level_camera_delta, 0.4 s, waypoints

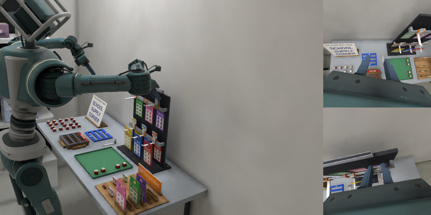R 11 481 1495, 50 79 36, 59 0 -81, 24. L -371 449 1790, 54 82 19, 34 0 -94, 40. Base. Camera 866, 2 34 94, 100 -7 0

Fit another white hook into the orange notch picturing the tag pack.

R500510500500500500494 L500500500 B500500500
